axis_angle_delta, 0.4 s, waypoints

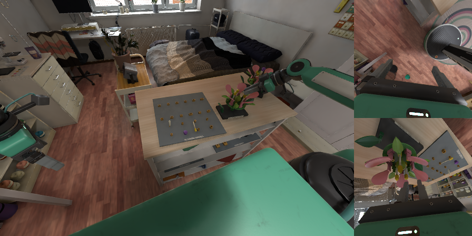R 491 -576 1051, 51 41 -76, -63 78 0, 24. L 410 284 1104, -1 1 -100, -83 -55 0, 110. Base. Camera 134 -20 1448, 60 -24 -76, -36 -93 1

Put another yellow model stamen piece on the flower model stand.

right position: -1.2 8.7 -0.9; rotation: -0.47 0.30 0.83 43.6
left position: 0.1 0.0 0.0
base: 0.0 0.0 0.0
